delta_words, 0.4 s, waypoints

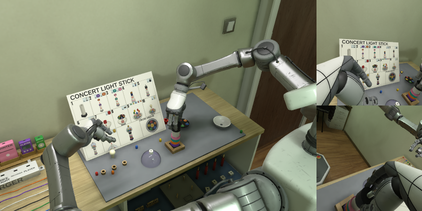R 103 837 1007, 1 100 -1, -47 0 -88, 35, tips 14 25 134, 26 76 135, 7 77 135, -11 47 60. L -157 740 815, 62 71 33, 46 0 -89, 13, tips 15 -30 134, 16 -71 135, 7 -47 80, -11 -43 71. Base. Camera 986, 2 59 81, 100 -3 0

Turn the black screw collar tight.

R near 1 cw 21 close 14t501517496i499491498m500492497r500499500 L right 0 close 1t500500500i500501500m500500500r500500500 B500500500
